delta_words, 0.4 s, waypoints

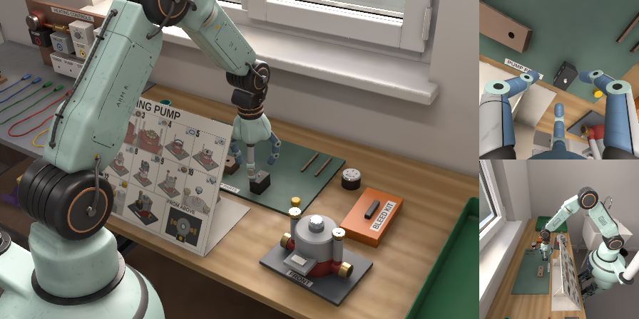R -22 853 1132, 0 100 0, 81 0 -59, 72, tips 0 -44 147, 38 22 146, -38 22 147. Base. Camera 936, -4 59 80, 100 7 0

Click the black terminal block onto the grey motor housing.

R right 4 down 38 away 4 cw 1 close 1t500500500i500500500m500500500 B500500500
